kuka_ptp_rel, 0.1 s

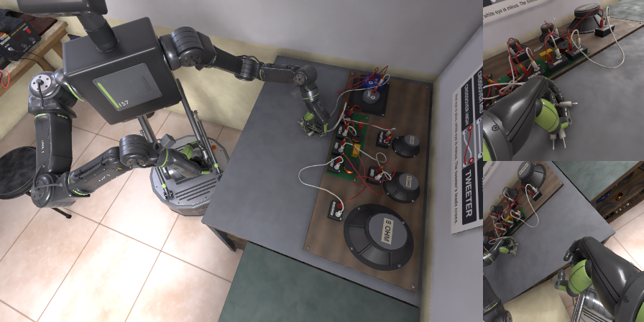R joints 74 14 -67 103 79 -71 107, 373 160 174, -52 70 -49, 77 15 -62, 11, tips 18 28 107, 18 65 107, 7 44 74, -10 40 66, -22 39 59. L joints -18 40 48 100 61 -73 13, 353 558 -4, 21 -35 -91, -84 -54 1, 4, tips 18 -33 106, 18 -60 107, 7 -43 74, -10 -40 66, -21 -39 59. Torso joints 301. Base. Camera 775 176 807, -46 9 -88, 36 93 -9

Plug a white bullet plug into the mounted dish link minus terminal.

L: PTP_REL {A1 -0.06, A2 -0.05, A3 0.05, A4 0.05, A5 0.02, A6 0.00, A7 -0.02}
L: GRIP(1.1)
L: SET_index({index_x 0.1, index_y 1.2, index_z -0.2})
